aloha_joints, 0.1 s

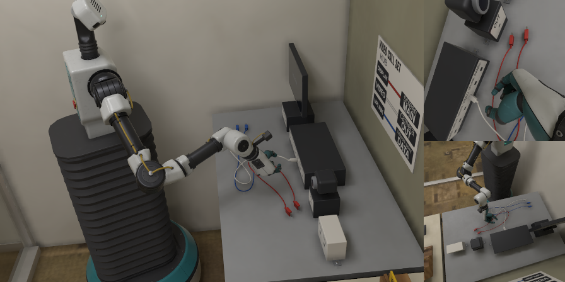R joints 5 53 104 46 -63 134, 531 -451 99, 74 52 -44, 5 -68 -73, 14, tips 15 26 124, 15 67 125, 6 43 74, -10 40 66, -22 38 60. Torso joints 319. Base. Camera -130 -1701 1192, 26 78 -57, 92 -38 -10
[0.088, 0.923, 1.819, 0.806, -1.101, 2.332, 0.15, 0.015, 0.026, 0.124, 0.015, 0.067, 0.125, 0.006, 0.043, 0.074, -0.010, 0.040, 0.066, -0.022, 0.038, 0.060, 0.319, 0.000, 0.000, 0.000]

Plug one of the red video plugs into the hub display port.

[0.060, 0.939, 1.812, 0.735, -1.075, 2.104, 0.14, 0.015, 0.026, 0.124, 0.015, 0.068, 0.125, 0.006, 0.044, 0.074, -0.010, 0.040, 0.066, -0.021, 0.038, 0.060, 0.319, 0.000, 0.000, 0.000]
